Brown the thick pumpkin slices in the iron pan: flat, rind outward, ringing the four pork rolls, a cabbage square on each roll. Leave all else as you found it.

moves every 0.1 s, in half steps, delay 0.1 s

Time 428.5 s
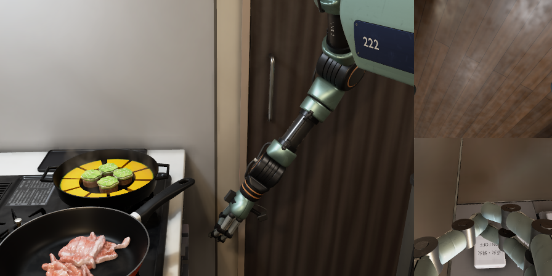C524 R500698536443582498503500400000t500496645i512506646m488504647e577585549 L608732373496599487589510544126t500575645i512426647m488426647e632600399

hold
hold
hold
hold
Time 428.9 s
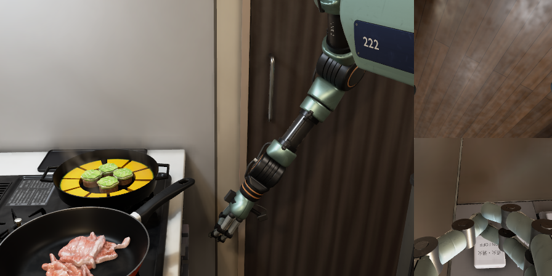C524 R500698536443582498503500400000t500496645i512506646m488504647e577585549 L608732373496599487589510544126t500575645i512426647m488426647e632600399

hold
hold
hold
hold
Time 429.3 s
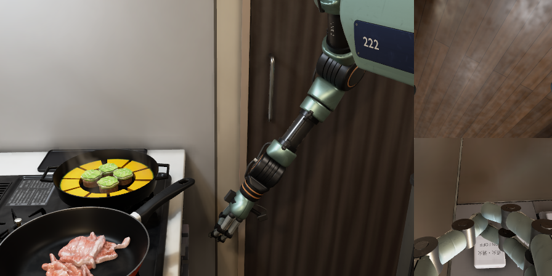C524 R500698536443582498503500400000t500496645i512506646m488504647e577585549 L608732373496599487589510544126t500575645i512426647m488426647e632600399

hold
hold
hold
hold
